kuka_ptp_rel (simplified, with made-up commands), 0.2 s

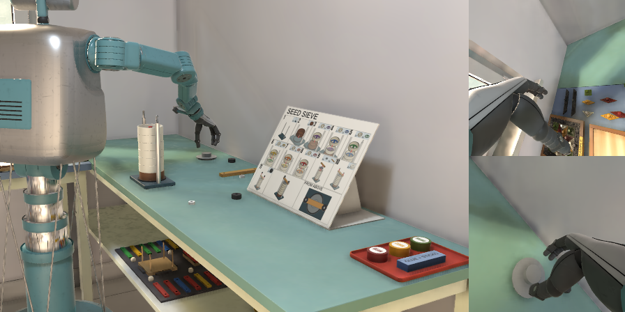R joints 89 29 -121 55 60 -46 87, 657 -348 826, 0 0 -100, 82 -57 0, 66, tips 15 6 124, 24 87 126, 6 87 125. L joints 119 94 -95 127 79 -74 35, 410 400 1099, 0 0 -100, -100 0 0, 96, tips 15 12 123, 24 -106 124, 7 -106 125. Torso joints 318. Base. Camera -1521 -1107 1273, 94 27 -21, 28 -96 0

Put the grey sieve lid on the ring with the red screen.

R: PTP_REL {A1 -2.70, A2 -1.63, A3 0.49, A4 -3.74, A5 -0.19, A6 1.74, A7 -0.42}
R: GRIP(52.5)
R: SET_thumb({thumb_x -0.2, thumb_y 10.1, thumb_z 0.0})
R: SET_index({index_x 0.1, index_y -8.3, index_z 0.0})
R: SET_middle({middle_x 0.0, middle_y -8.5, middle_z 0.0})
